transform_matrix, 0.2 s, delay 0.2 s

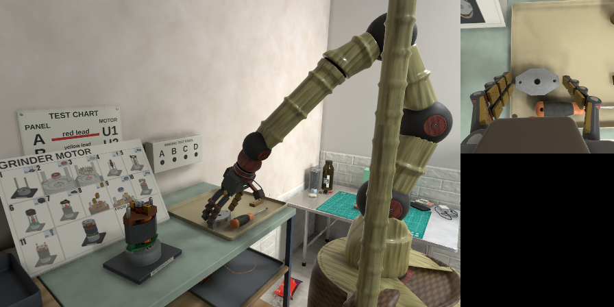R 429 241 43, 50 8 -86, 17 -99 0, 104. Camera -244 781 440, 74 -64 -22, -65 -76 0
matrix: 0.852 0.166 0.497 0.429 0.145 -0.986 0.081 0.241 0.504 0.003 -0.864 0.043; gripper: 0.104

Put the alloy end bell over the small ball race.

matrix: 0.851 0.167 0.497 0.429 0.146 -0.986 0.081 0.242 0.504 0.004 -0.864 0.043; gripper: 0.077
